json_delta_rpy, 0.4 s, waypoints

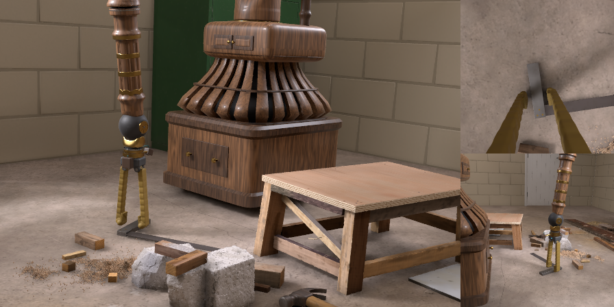R 687 97 34, -1 0 -100, -41 91 0, 57. Camera 1877 1690 638, -71 -68 -18, -70 71 5

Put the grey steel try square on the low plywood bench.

{"arm": {"position": {"x": -0.1, "y": 0.0, "z": -10.3}, "rotation": {"roll": 0.0, "pitch": -0.2, "yaw": -0.1}, "grip": 0.30}}
